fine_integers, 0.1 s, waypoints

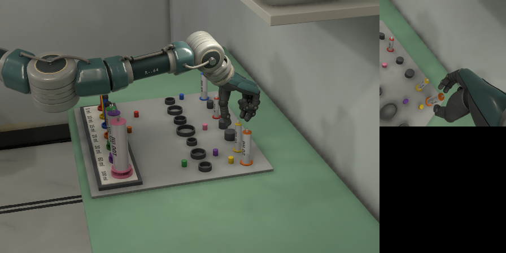R 745 -172 131, 0 1 -100, 85 53 0, 35, tips 15 22 124, 24 72 126, 6 72 125, -10 40 67, -22 39 59. Camera 590 -1510 805, 3 89 -46, 100 -4 -2
74490,-17184,13125,-15180,-27435,-100,3476,1475,2199,12438,2400,7189,12586,583,7161,12529,-969,4025,6652,-2151,3929,5947

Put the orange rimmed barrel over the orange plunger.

77181,-17663,12379,-15165,-27614,-287,3481,1489,2185,12439,2402,7182,12588,584,7173,12534,-971,4031,6681,-2147,3954,5966
